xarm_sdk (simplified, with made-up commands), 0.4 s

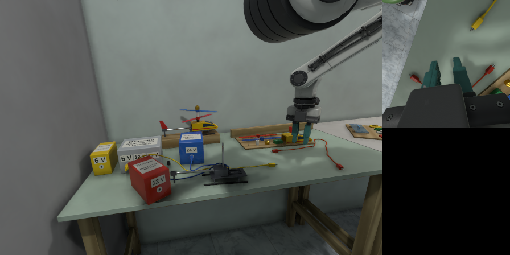R 434 -403 119, 0 0 -100, 99 11 0, 25. Base. Camera 210 300 369, 74 -61 -28, -65 -76 -6
arm.set_servo_cartesian([433.5, -402.7, 118.6, 179.9, -0.2, 96.3])
arm.set_gripper_position(227)
base.move(0.0, 0.0, 0.0)

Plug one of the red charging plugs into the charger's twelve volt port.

arm.set_servo_cartesian([363.4, -474.4, 88.9, 180.1, 0.1, 117.6])
base.move(-0.1, 0.0, 0.0)
